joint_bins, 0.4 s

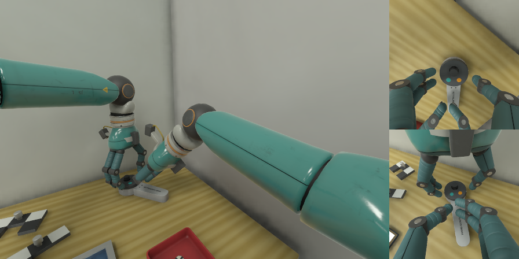R joints 60 -3 -26 52 47 -58 56, 573 174 844, 27 65 -71, 93 -37 0, 3, tips 0 -11 145, 12 9 146, -12 10 147. L joints 73 34 -58 47 -107 84 6, 600 227 829, -1 0 -100, 95 -31 -1, 67, tips 0 43 145, 12 -42 147, -12 -42 147. Torso joints 487. Base. Camera 201 8 1090, 95 8 -29, 8 -100 0

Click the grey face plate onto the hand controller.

128 128 128 130 128 127 129 29 128 122 128 128 135 128 128 134 128 128 131 128 133 129 130 130 157 128 133 128 128 123 128 128 122 128 128 128 128 128
